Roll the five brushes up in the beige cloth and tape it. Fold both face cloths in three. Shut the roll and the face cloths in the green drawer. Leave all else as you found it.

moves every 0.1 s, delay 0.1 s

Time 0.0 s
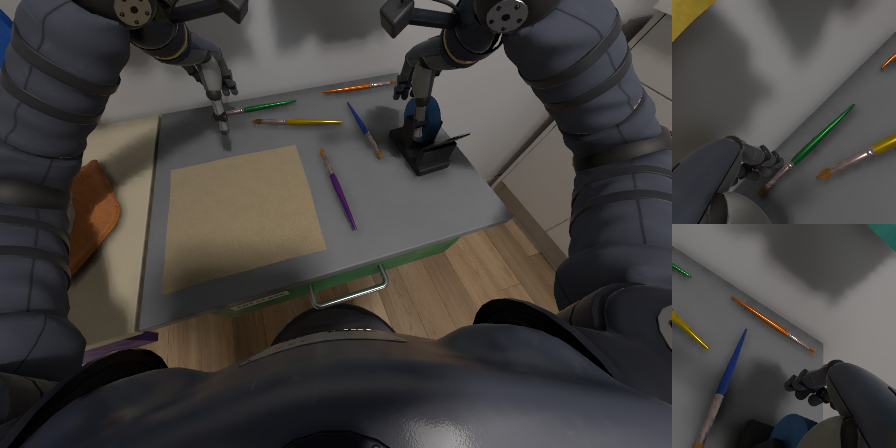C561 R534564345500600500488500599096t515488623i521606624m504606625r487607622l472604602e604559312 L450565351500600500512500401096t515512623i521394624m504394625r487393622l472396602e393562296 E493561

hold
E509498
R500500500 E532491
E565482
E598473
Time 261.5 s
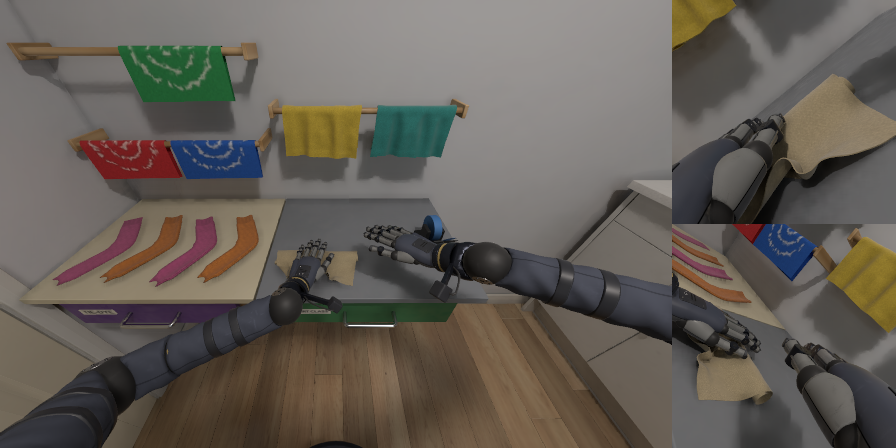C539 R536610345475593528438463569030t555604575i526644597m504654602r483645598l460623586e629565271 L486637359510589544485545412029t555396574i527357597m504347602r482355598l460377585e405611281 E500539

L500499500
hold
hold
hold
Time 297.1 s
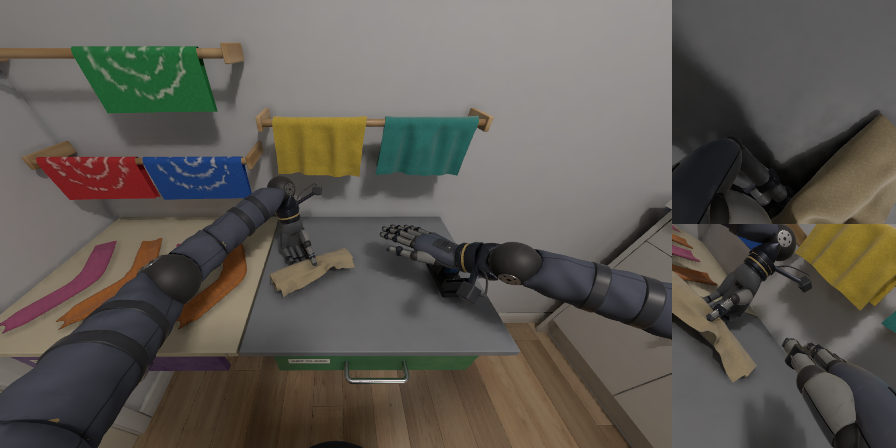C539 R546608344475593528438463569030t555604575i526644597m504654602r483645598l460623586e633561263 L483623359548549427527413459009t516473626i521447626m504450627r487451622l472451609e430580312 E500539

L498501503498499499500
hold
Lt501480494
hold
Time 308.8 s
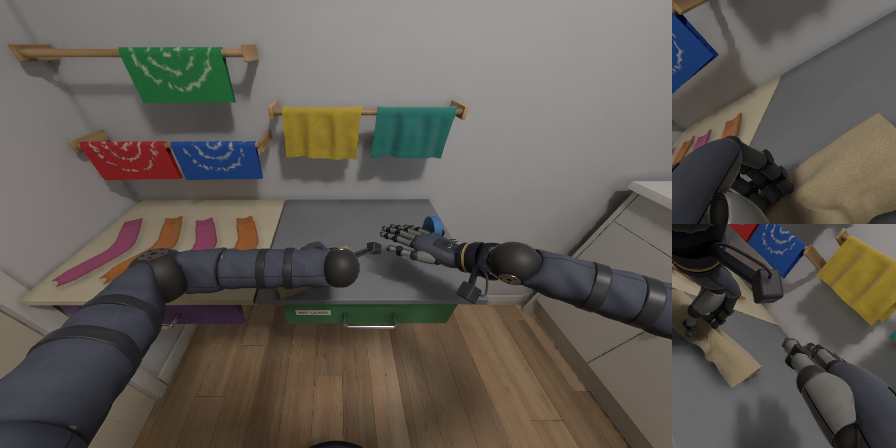C539 R546608344475593528438463569030t555604575i526644597m504654602r483645598l460623586e634561263 L488622353489597520548523415036t515479624i521428626m504427625r488427621l472425609e425577312 E500539

hold
hold
hold
hold
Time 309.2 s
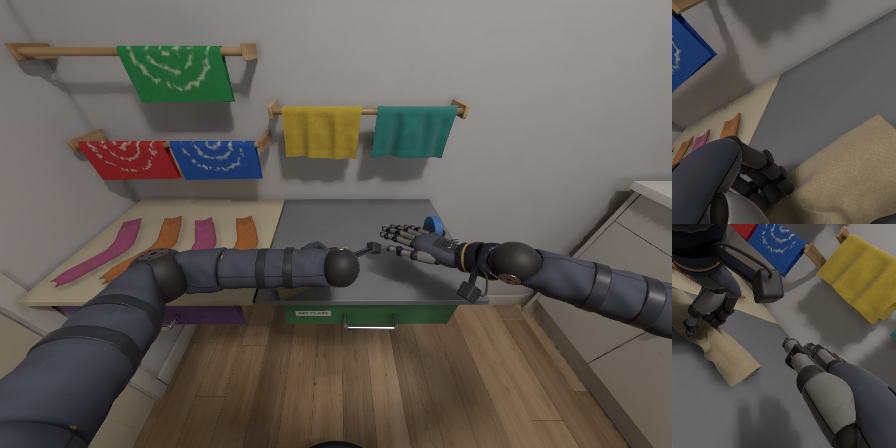C539 R546608344475593528438463569030t555604575i526644597m504654602r483645598l460623586e634561263 L488622353489597520548522415036t515479624i521428626m504427625r488427621l472425609e425577312 E500539

hold
hold
hold
hold
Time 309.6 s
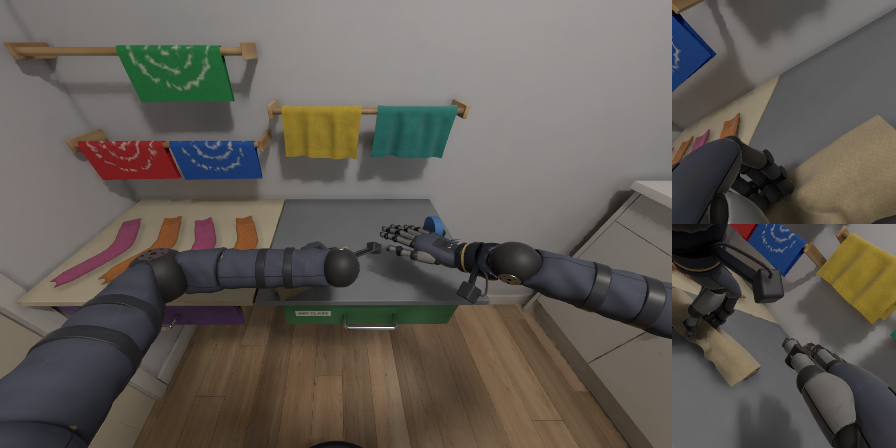C539 R546608344475593528438463569030t555604575i526644597m504654602r483645598l460623586e633561263 L488622353489597520548522415036t515479624i521428626m504427625r488427621l472425609e425577312 E500539

hold
hold
hold
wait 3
L500500498500502500500
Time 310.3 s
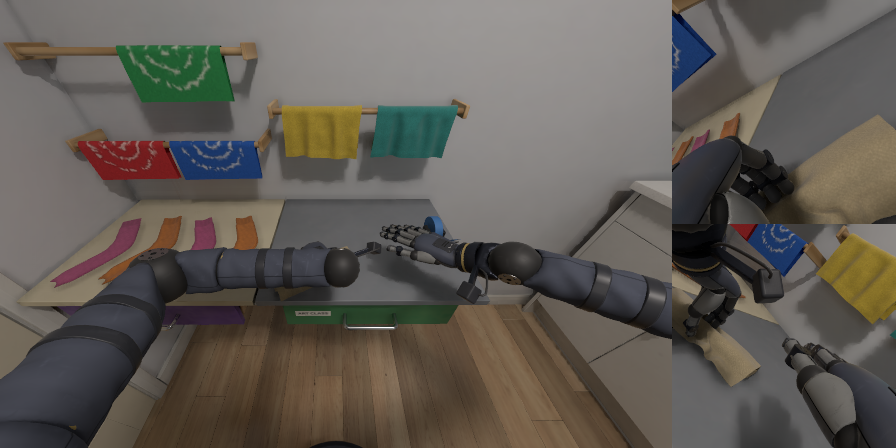C539 R546608344475593528438463569030t555604575i526644597m504654602r483645598l460623586e633561263 L488622353489597520548522415036t515479624i521428626m504427625r488427621l472425609e425577312 E500539

L499500497500503500500
L499500495500506500500
L499500492500508500500
L499500490500510500500
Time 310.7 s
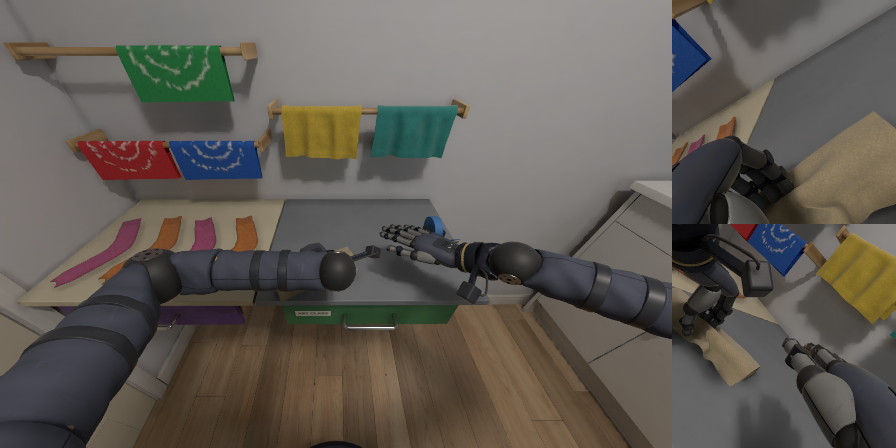C539 R546608344475593528438463569030t555604575i526644597m504654602r483645598l460623586e633561263 L488622350491597520541522412036t515479624i521428626m504427625r488427621l472425609e422577311 E500539

L498500490500511500500
L498500490500511500500
L498500489500511500500
L499500488500511500500
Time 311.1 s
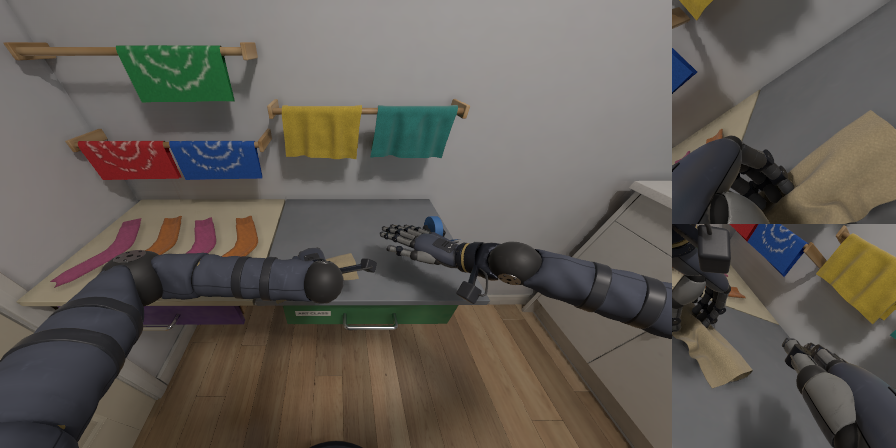C539 R546608344475593528438463569030t555604575i526644597m504654602r483645598l460623586e634561263 L487622346494597522526523406036t515479624i521428626m504427625r488427621l472425609e416576309 E500539

L499500487500511500500e486494496
L499500485500511500500
L499499483501510500500
L498500483501509500500
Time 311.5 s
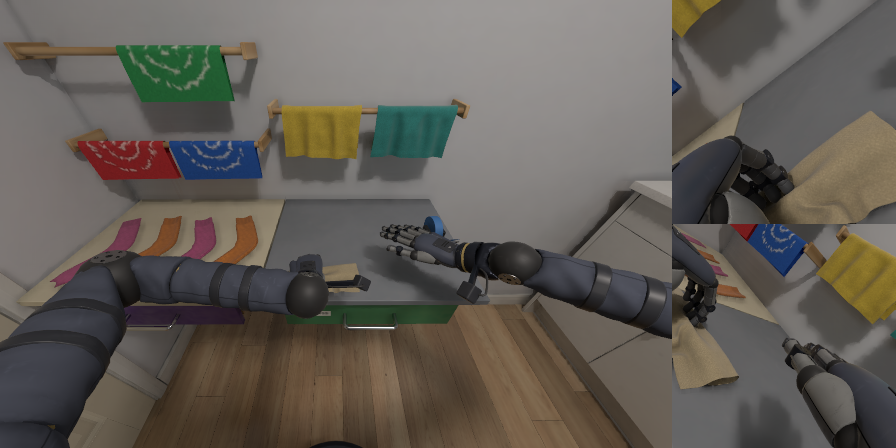C539 R546608344475593528438463569030t555604575i526644597m504654602r483645598l460623586e633561263 L487622340498597523510524403036t515479624i521428626m504427625r488427621l472425609e410574307 E500539

L498500485500509500500
L499500489500507500500
L500500493500504500500
hold
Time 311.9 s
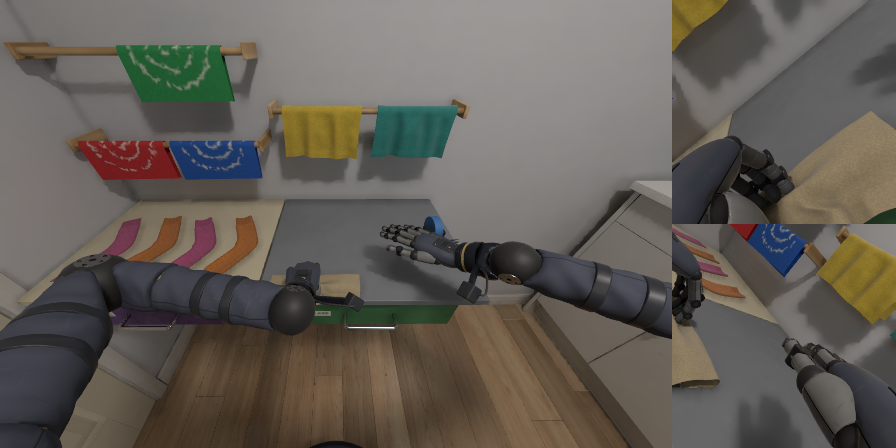C539 R546608344475593528438463569030t555604575i526644597m504654602r483645598l460623586e634561263 L487622335500597524500524403036t515479624i521428626m504427625r488427621l472425609e406574305 E500539

hold
hold
hold
hold
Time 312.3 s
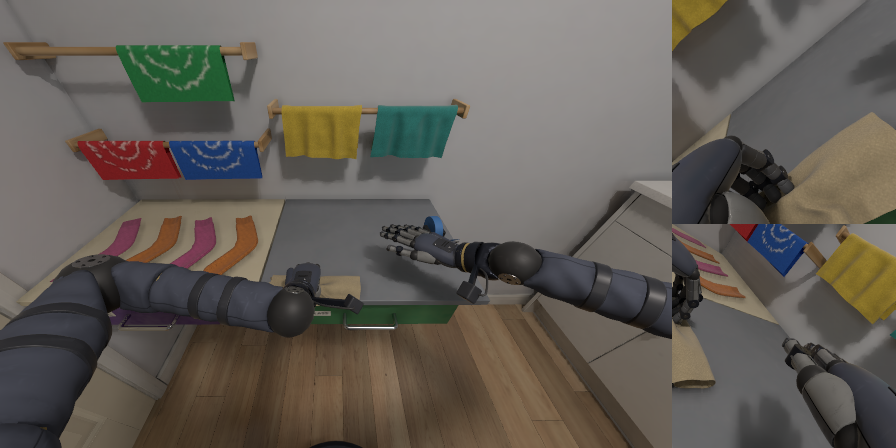C539 R546608344475593528438463569030t555604575i526644597m504654602r483645598l460623586e634561263 L487622335500597524500524403036t515479624i521428626m504427625r488427621l472425609e406574305 E500539

hold
hold
hold
hold
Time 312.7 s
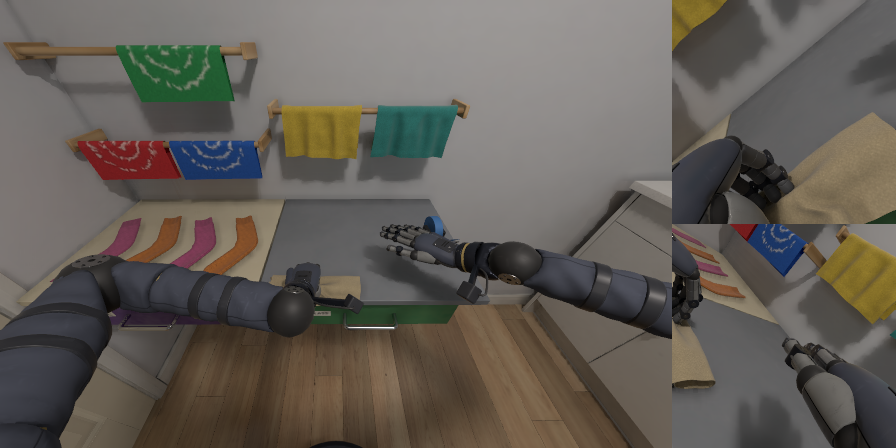C539 R546608344475593528438463569030t555604575i526644597m504654602r483645598l460623586e634561263 L487622335500597524500524403036t515479624i521428626m504427625r488427621l472425609e406574305 E500539

hold
hold
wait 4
L500501499502500500500t500498500i500502500r500506500l500506500
L500501498504500500500t501493499i500504499m500501500
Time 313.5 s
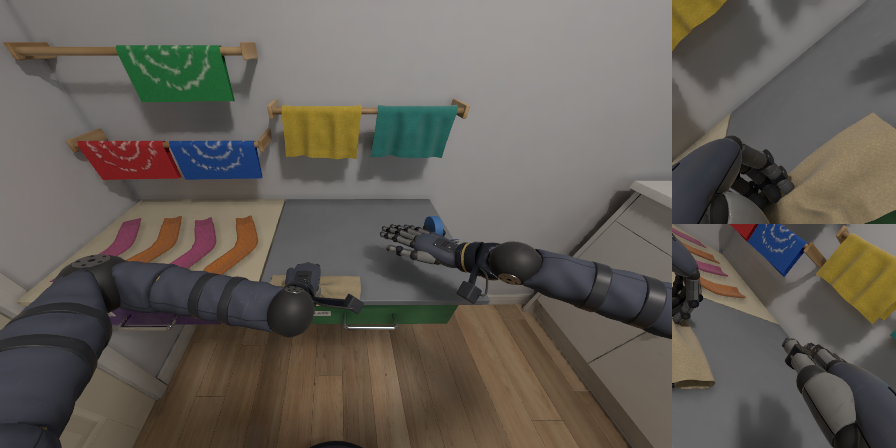C539 R546608344475593528438463569030t555604575i526644597m504654602r483645598l460623586e634561263 L487622335500597524500524403036t515479624i521428626m504427625r488427621l472425609e406575305 E500539

L500501497507500500500t500498500i500502500
L500502497509500500500t500501500i500499500r500497500l500497500
L500503496511500500500e504505501
L500503495512500500500r500496500l500496500
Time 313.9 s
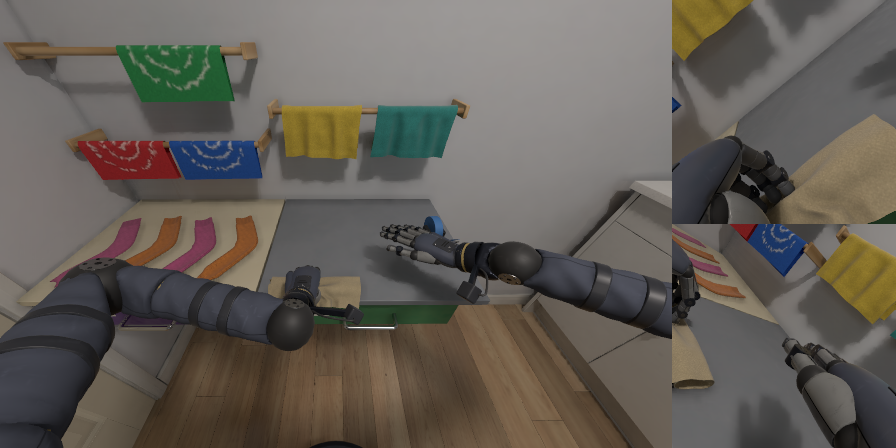C539 R546608344475593528438463569030t555604575i526644597m504654602r483645598l460623586e634561263 L487623334500594535500535406033t515476624i521429625m504428625r487430622l472428609e407577305 E500539

L500503496512500500500
L500504496511500500500
L500503496512500500500
L499503496512500500500
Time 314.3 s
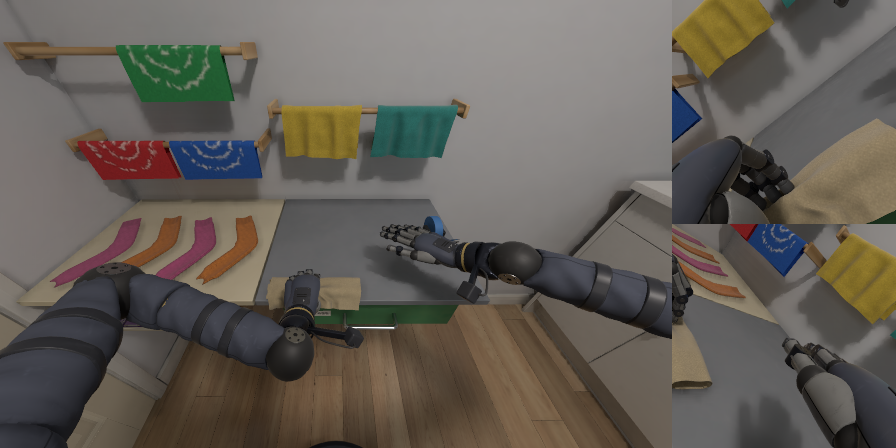C539 R546608344475593528438463569030t555604575i526644597m504654602r483645598l460623586e634561263 L487624333500586551500551414034t515478624i521428625m504428625r487428622l472426609e409581305 E500539

L499503496512500500500
L500503497512500500500
L501503497511500500500
L500503497510500500500e503515494
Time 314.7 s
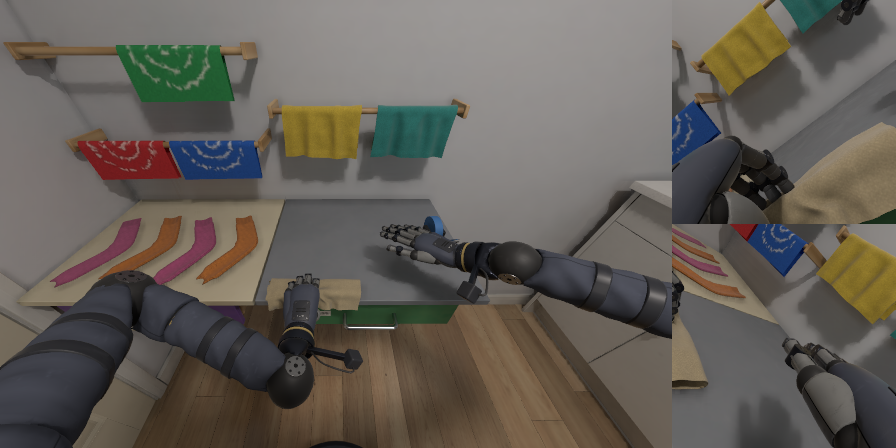C539 R546608344475593528438463569030t555604575i526644597m504654602r483645598l460623586e634561263 L487624332501575566500566425034t515478624i521428625m504428625r487428622l472426609e412585305 E500539

L500502498507500500500e499516492
L499501499505500500500
L499501500
hold
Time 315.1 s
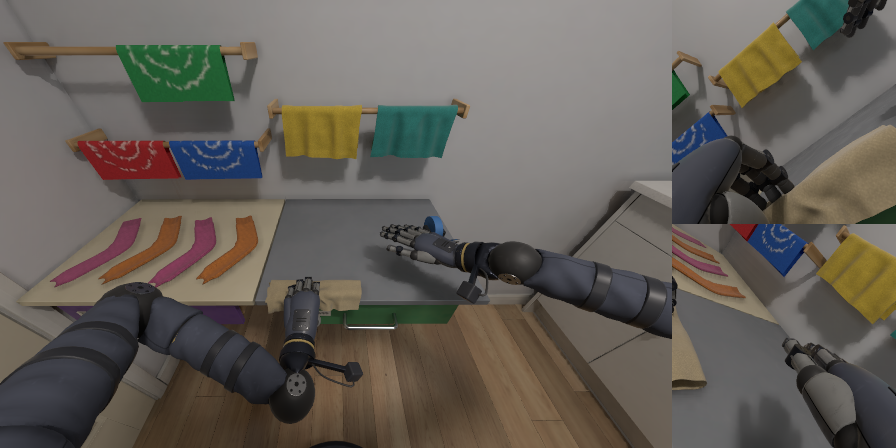C539 R546608344475593528438463569030t555604575i526644597m504654602r483645598l460623586e634561263 L487625331501568573500573432034t515478624i521428625m504428625r487428622l472426609e412589303 E500539

hold
hold
hold
hold
L500500499502500500500t500499500i500501500r500505500l500505500e499507495
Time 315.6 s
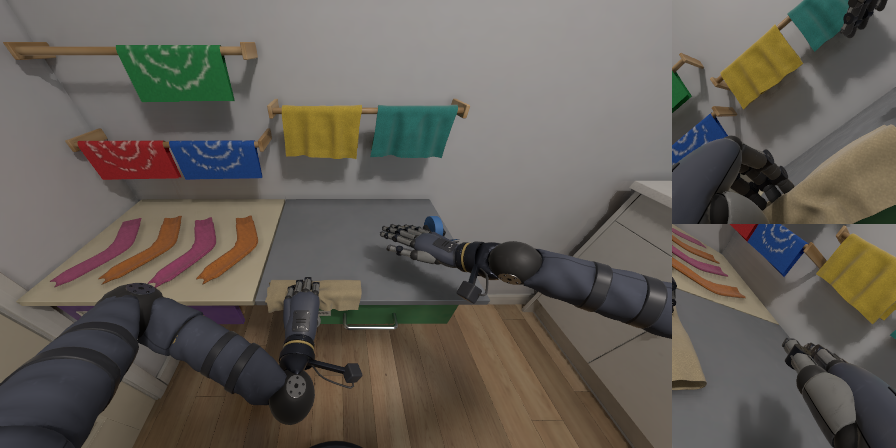C539 R546608344475593528438463569030t555604575i526644597m504654602r483645598l460623586e634561263 L487625331501568573500573432034t515478624i521428625m504428625r487428622l472426609e412589303 E500539

L500501498504500500500t500494500i500503500m500501500r500506500e499511493
L500501498506500500500t501490498i500506499m500503499e500512493
L500501497508500500500t501488497i500507498m500504499r500503500l500503500
L500502497508500500500t501491498i500507499m500504500r500503500l500503500e501511493
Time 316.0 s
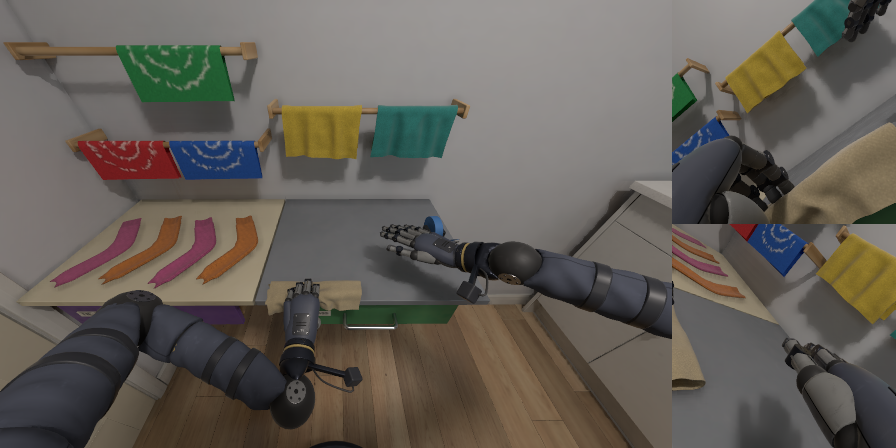C539 R546608344475593528438463569030t555604575i526644597m504654602r483645598l460623586e634561263 L487625331501563578500578437026t515471623i521431625m504430625r487433622l472431609e412594300 E500539

L500502497508500500500t500495499i500505499m500502500
L499502498507500500500t500496499e500510493
L500502498505500500500t500497500r500503499l500501500
L500501499t500499500i499503500l500501500e499507495
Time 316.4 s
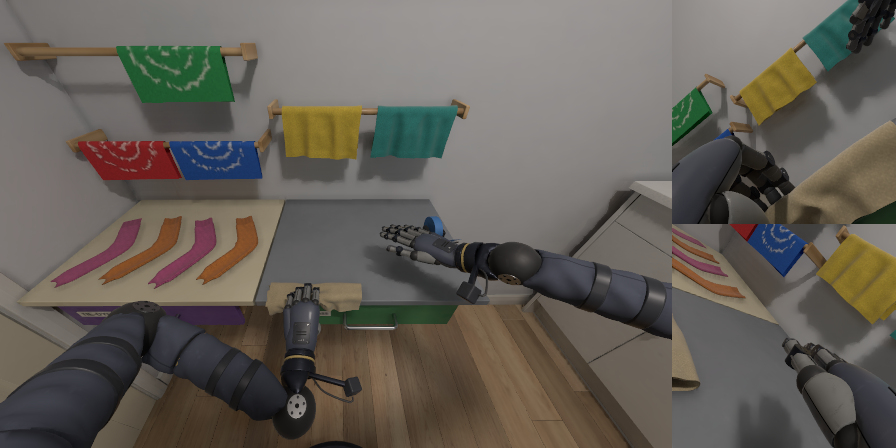C539 R546608344475593528438463569030t555604575i526644597m504654602r483645598l460623586e633561263 L486626330500554584500584446025t515472623i521431625m504431625r487434622l472433609e412598297 E500539

Lt500499500i499502500
Lt500499500l500501500
Lm500500501r500502500
Lt499500500i500501500
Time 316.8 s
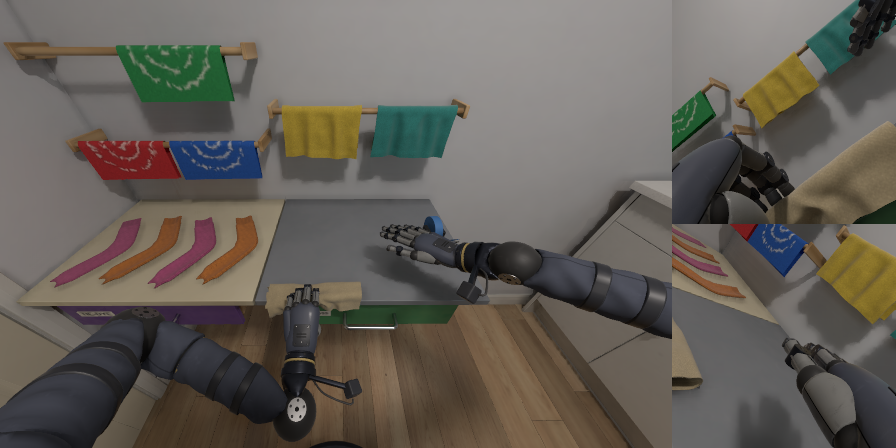C539 R546608344475593528438463569030t555604575i526644597m504654602r483645598l460623586e634561263 L487625330500553585500585447026t515473624i521432625m504432625r487435621l472434609e412599297 E500539

hold
Lr500502500l500501500
Lt500499500
hold
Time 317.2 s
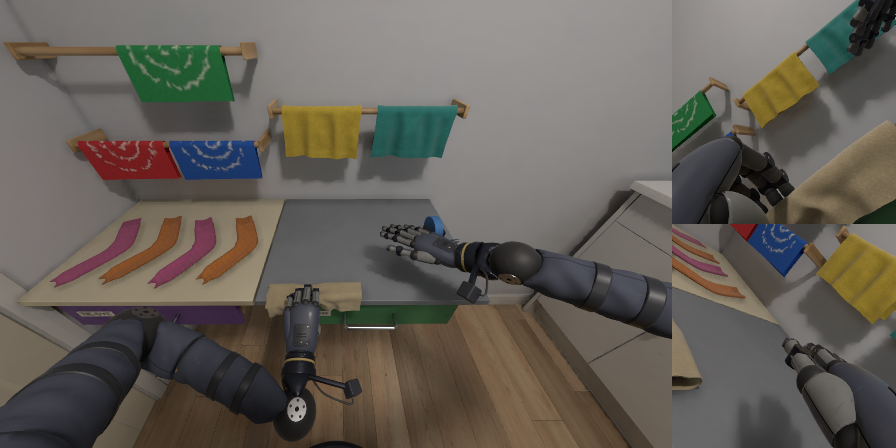C539 R546608344475593528438463569030t555604575i526644597m504654602r483645598l460623586e634561263 L487625330500553585500585447026t515473624i521432626m504432626r487436622l472435609e412599297 E500539

hold
hold
hold
Lt500496499i500503499m500501499
Lt501491498i500506499m500503499e498503496
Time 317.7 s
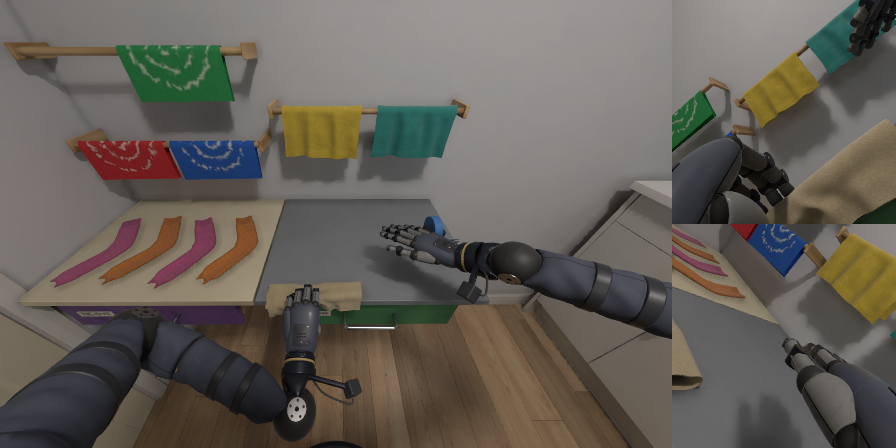C539 R546608344475593528438463569030t555604575i526644597m504654602r483645598l460623586e634561263 L487625330500553585500585447026t515473624i521432625m504432625r487436622l472436609e412599297 E500539

Lt501486497i500508498m500504499
Lt501486496
Lt501486496i500508498r501502500l500501500
Li500509498e497505495
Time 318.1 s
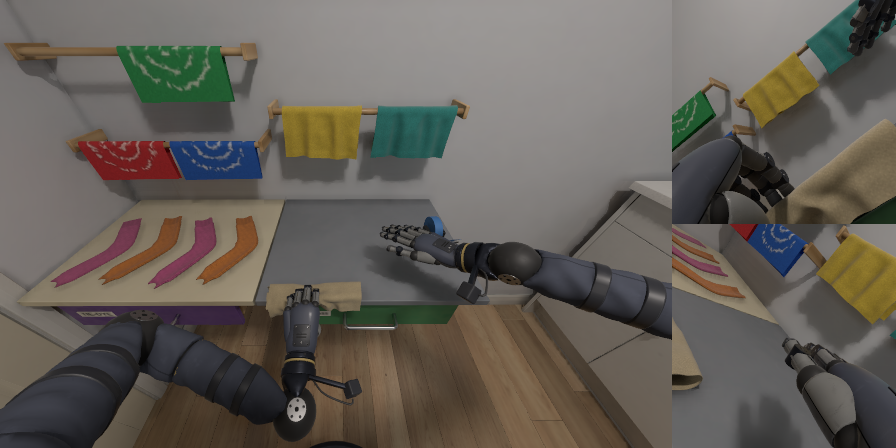C539 R546608344475593528438463569030t555604575i526644597m504654602r483645598l460623586e634561263 L487626330500553585500585447024t516472624i521433625m504433625r487436622l472436609e411600296 E500539

hold
Le497507493
Lm500504499r500503499
Le497506492
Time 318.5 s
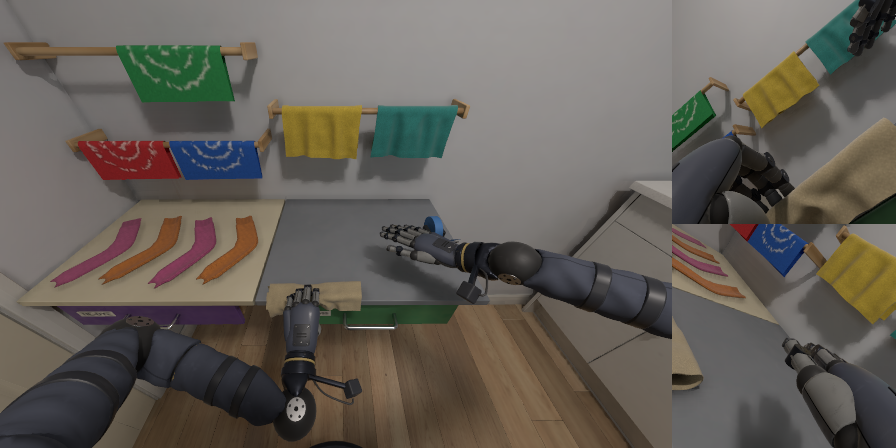C539 R546608344475593528438463569030t555604575i526644597m504654602r483645598l460623586e634561263 L487625330500553585500585447024t516472624i521432626m504433625r488436622l472437609e410602294 E500539

hold
L499500499e497507492
Le497507493
hold
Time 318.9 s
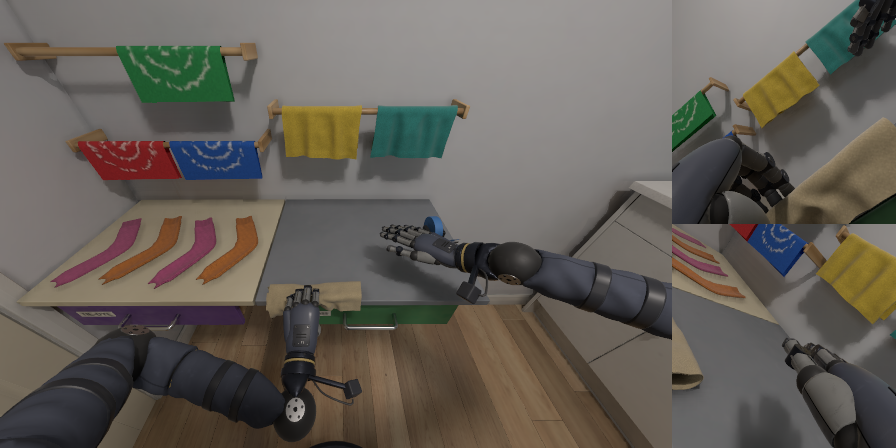C539 R546608344475593528438463569030t555604575i526644597m504654602r483645598l460623586e634561263 L486625329500553585500585447024t516472624i521433626m504433625r487436622l472437609e408605290 E500539

hold
hold
hold
hold
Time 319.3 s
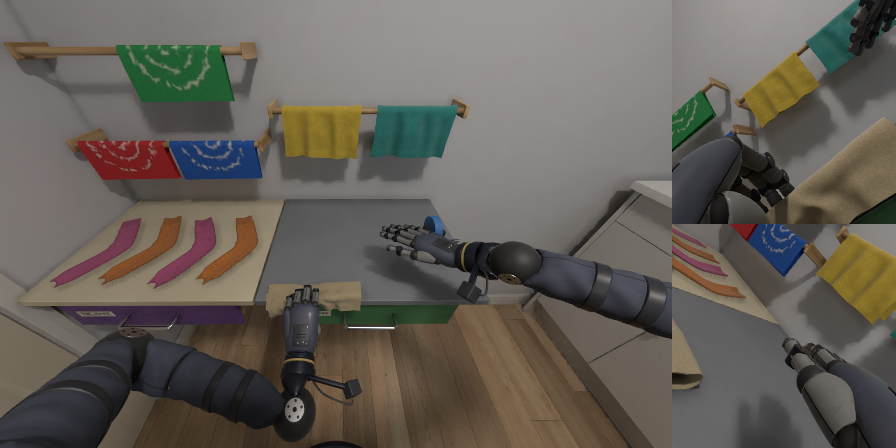C539 R546608344475593528438463569030t555604575i526644597m504654602r483645598l460623586e634561263 L486625329500553585500585447024t516472624i521433626m504434625r487437622l472437609e408605290 E500539

hold
L500497500499500500500
L500495500498500500500e498502496
L500493501497500500500e496504493
L500491501496500500500e496503494
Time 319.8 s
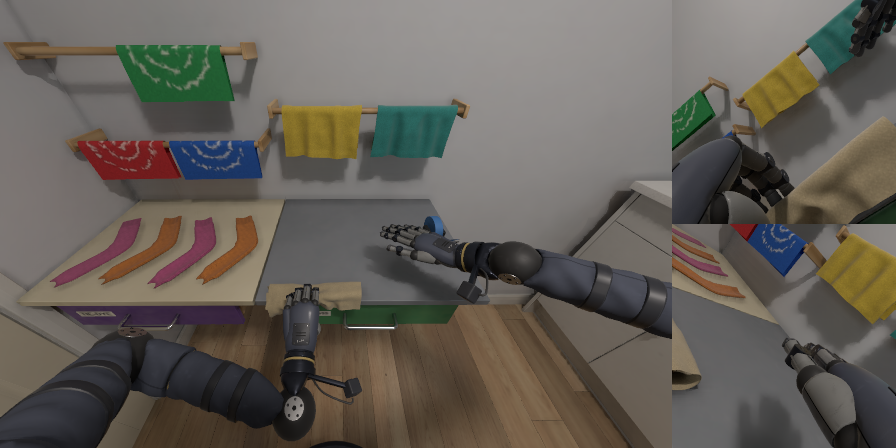C539 R546608344475593528438463569030t555604575i526644597m504654602r483645598l460623586e633561263 L486624329500555583500583445024t516472624i521433626m504434625r487437622l472437609e407606288 E500539

L500488502494499500500e498501497
L500488503492499500500e499501498
L500488506490498500500e500502498
L499487508489497499500
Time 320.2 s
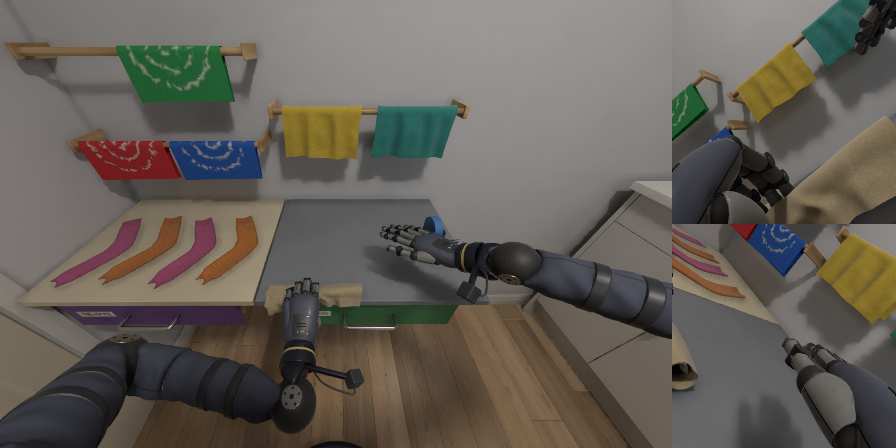C539 R546608344475593528438463569030t555604575i526644597m504654602r483645598l460623586e633561263 L486620331499563577501577437024t516472624i521433625m504434625r487437622l472437609e407607287 E500539

L499486508488497499500
L499487508489497500500
L500489506491498500500
L500492504493498500500
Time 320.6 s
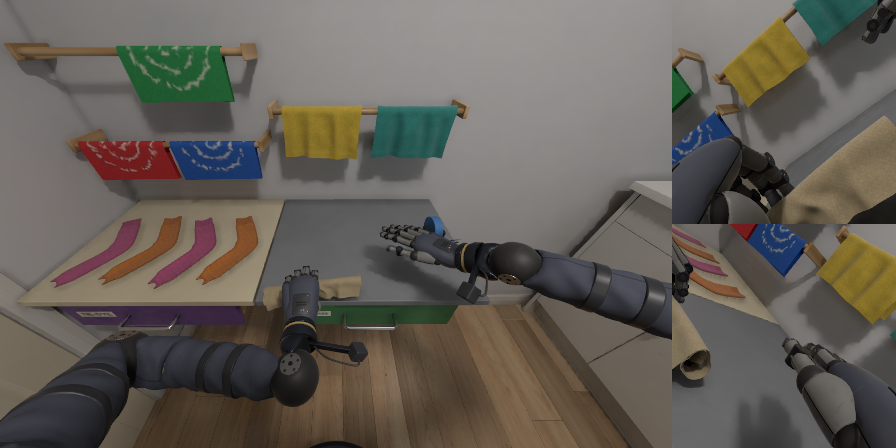C539 R546608344475593528438463569030t555604575i526644597m504654602r483645598l460623586e633561263 L486615334496576565504565424024t516472624i521433626m504434625r487437622l472437609e409605290 E500539

hold
L500498500499500500500
hold
hold
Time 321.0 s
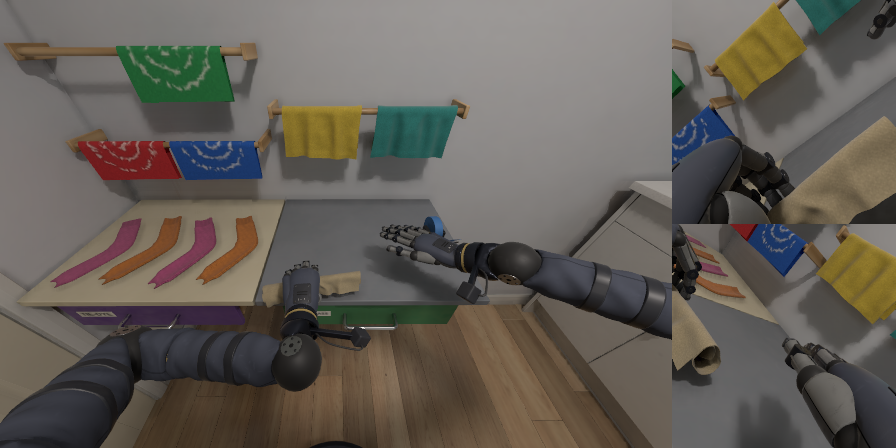C539 R546608344475593528438463569030t555604575i526644597m504654602r483645598l460623586e633561263 L486614334496579561505561421024t516472624i521433625m504434625r487437622l472437609e410605291 E500539

hold
hold
hold
hold
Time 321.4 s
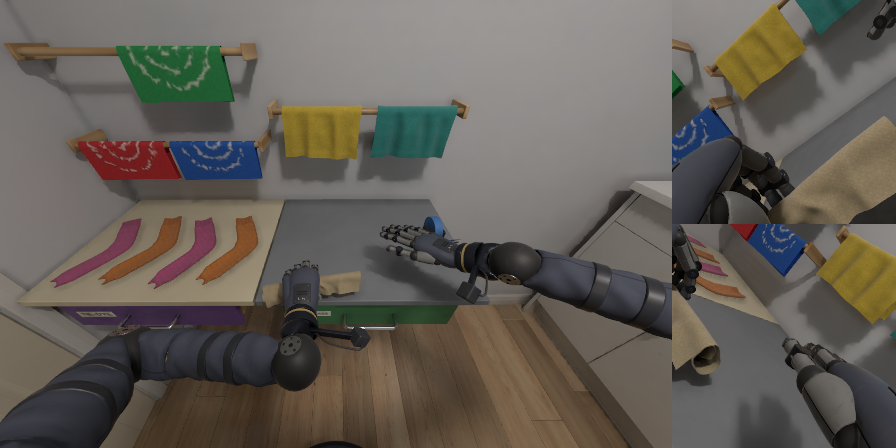C539 R546608344475593528438463569030t555604575i526644597m504654602r483645598l460623586e633561263 L486614334496579561505561421024t516472624i521433626m504434625r487437622l472437609e410605291 E500539

hold
hold
L500499502498499499500
L500499504496498499500
L500498506492496499500
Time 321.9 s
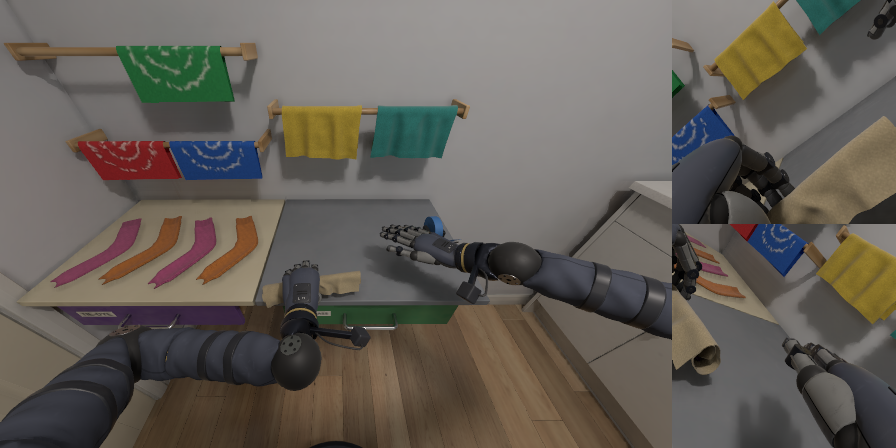C539 R546608344475593528438463569030t555604575i526644597m504654602r483645598l460623586e634561263 L486614335496580560506560420024t516472624i521433626m504434625r487437622l472437609e410605291 E500539

L499496508489495498500
L499495510488494497500
L499496512487494497500e512496510
L499496512486494497500e513495511
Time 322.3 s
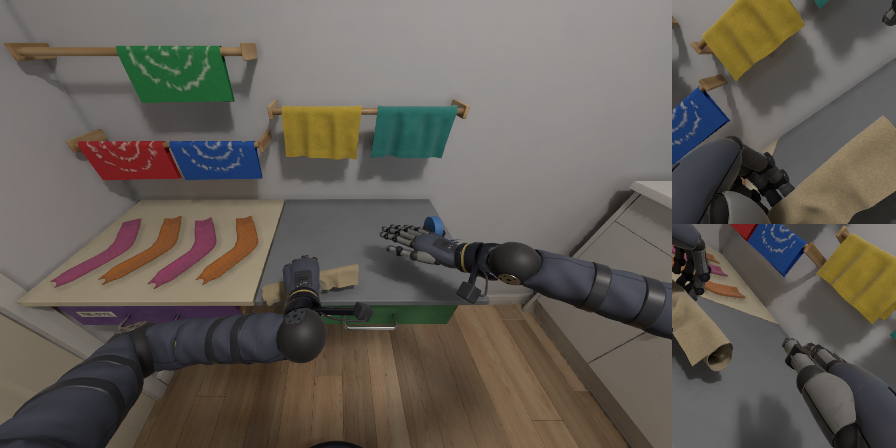C539 R546608344475593528438463569030t555604575i526644597m504654602r483645598l460623586e634561263 L486613338495589546515546412024t516472624i521433626m504434625r487437622l472437609e415604294 E500539

L499496511486494498500e514496509
L499496511486494498500e513493510
L499496511487494497500e504477518
L498497511487493497500e500472519
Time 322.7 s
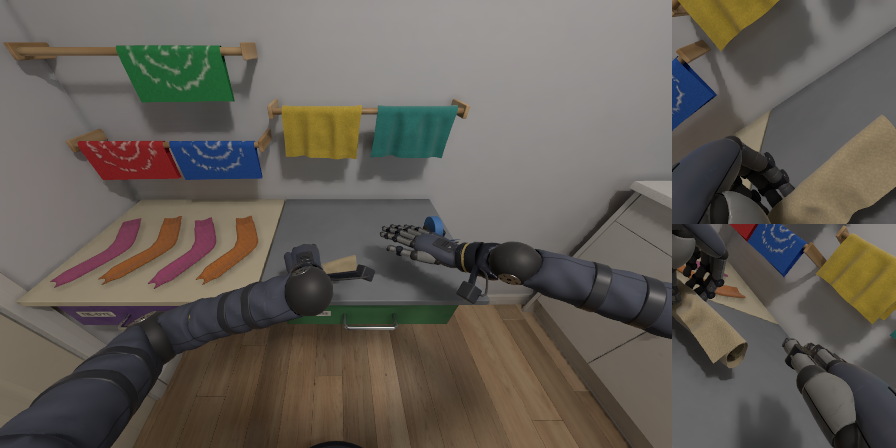C539 R546608344475593528438463569030t555604575i526644597m504654602r483645598l460623586e633561263 L485612342495597525524525406024t516472624i521433626m504433625r488438622l472437609e419599300 E500539

L497497511486493496500e500476515
L498498510486494495500e502485509
L498498509487495494500e502492505
L498499509487495494500e504495504
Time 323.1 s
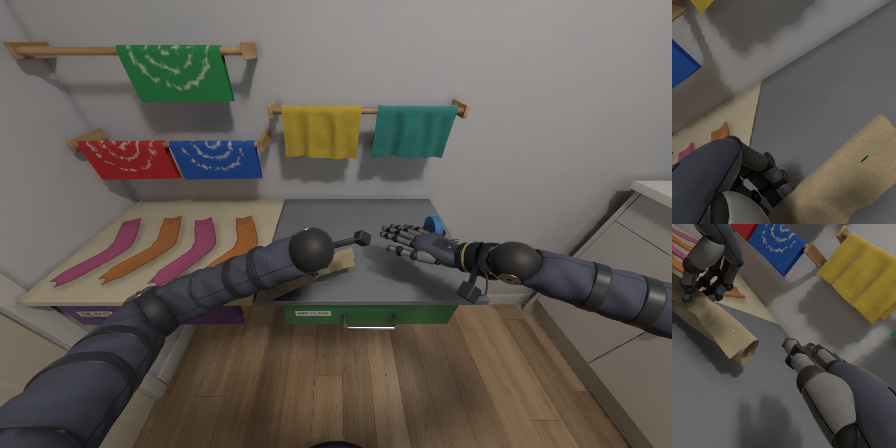C539 R546608344475593528438463569030t555604575i526644597m504654602r483645598l460623586e633561263 L485611346499600504534504406024t516472624i521433626m504433625r488438622l472437609e420592304 E500539

L498500509487495494500e504495504
L498500509487495494500t501486497e502492505
L498500509487494494500e499487506
L498500509487494494500e498486506
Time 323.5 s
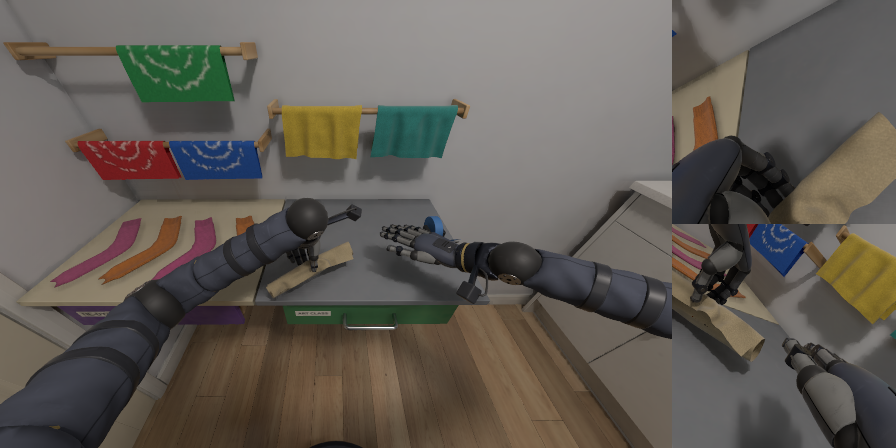C539 R546608344475593528438463569030t555604575i526644597m504654602r483645598l460623586e633561263 L484611349508599487540485410024t515472624i521433626m504433626r488438622l472437609e421590306 E500539

L497500509488495494500t501485496m500504498r500501500l500501500e498486505
L497500509488495494500i500510498e498486505
L497501508487495494500e498486505
L498502508487495493500i500504499m500503500r500501500l500501500e498488504
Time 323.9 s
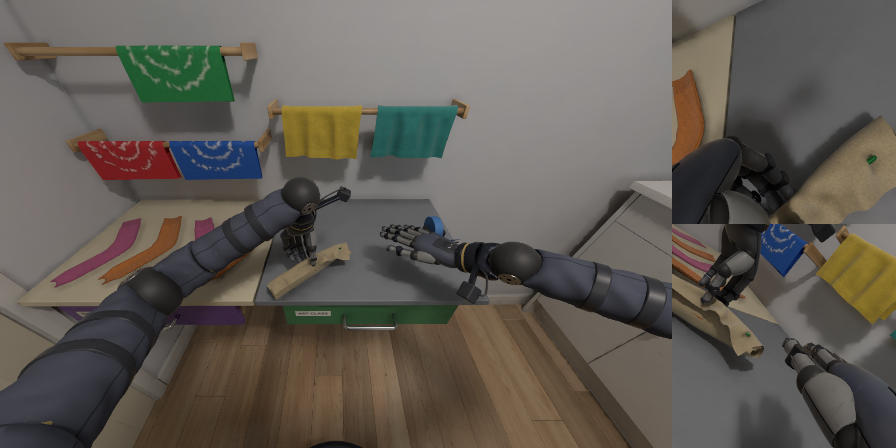C539 R546608344475593528438463569030t555604575i526644597m504654602r483645598l460623586e634561263 L484611353520592467545462420006t516460621i521441624m504437624r488439622l472437609e420582309 E500539

L498503508487496492500i500502499r500502500l500502500e498489503
L497504507488496492500t499507504i500500502m500502502r500505500l500505500e498491502
L496504506488496492500t499507504i500499502m500502501r500505500l500505500e498491502
L497505505489497492500t499504503i500500502m500504501r500505500l500505500e498492502
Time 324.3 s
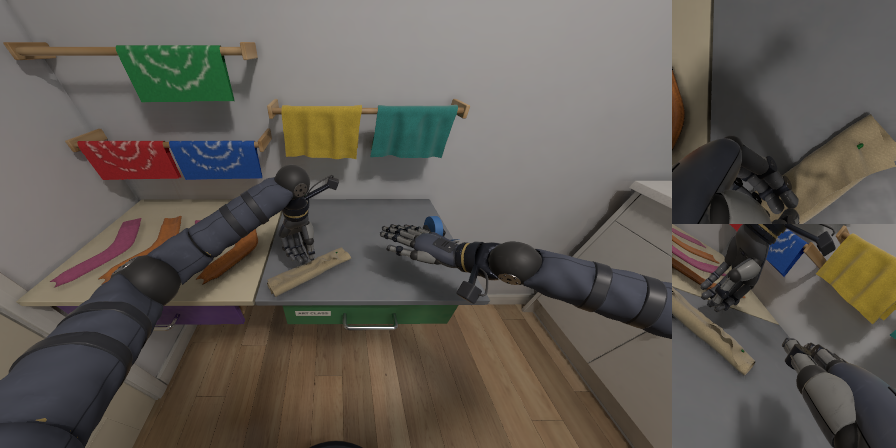C539 R546608344475593528438463569030t555604575i526644597m504654602r483645598l460623586e634561263 L483612355532581452545442432005t515461623i521442625m504439625r488443622l472441609e419578310 E500539

Lt500498501i500504500m500505500r500505500l500505500
L500500501t500496500i500505500m500505500r500504500
L500499500t500495500i500506500m500505500
Lt500496500i500505500m500505500
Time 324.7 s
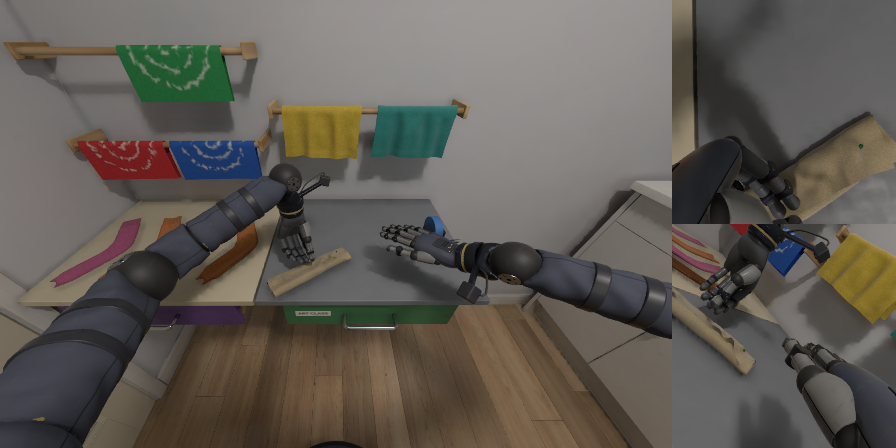C539 R546608344475593528438463569030t555604575i526644597m504654602r483645598l460623586e634561263 L483613356538576446542434437000t515460624i521446626m504445625r488449622l472447609e419577310 E500539

Rt504498501i500498502m500498502 Lt500496499i500503499m500501499
Rt519481511i496490510m499478517r500493507l500499501 Lt501490497i499507498m500503499
Rt521453530i492479519m499431522r502450523l502482513 Lt502485494i499509496m500504498
Rt499425543i490471521m501401489r505408503l511439515 Lt502485495
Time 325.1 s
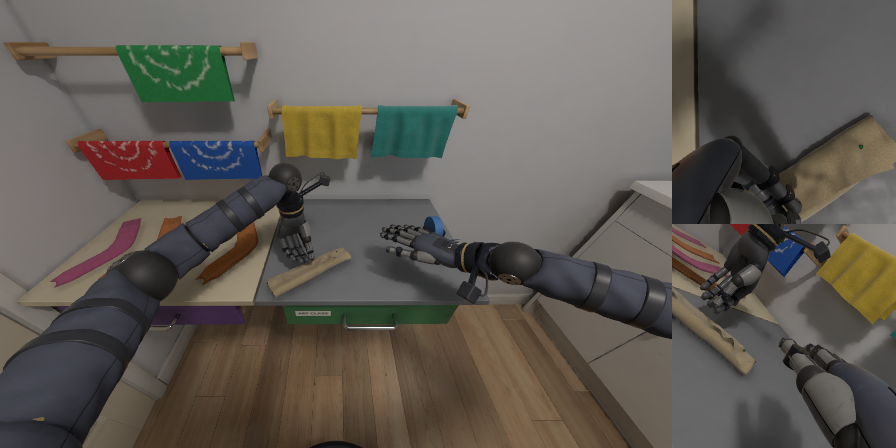C539 R546608344475593528438463569030t568593581i524637603m504639614r483640603l460621587e634561263 L483613356538576447542435437000t515457624i521448626m504448625r488449622l472447609e419577310 E500539

Rt456411539i493473516m503421458r507410463l518422484
Rt446430521i497482509m502463453r506450451l514442462 Lt502488495
Rt460461504l511480462 Li499509497
Rt483482497r500498491l504498483 Li499508497
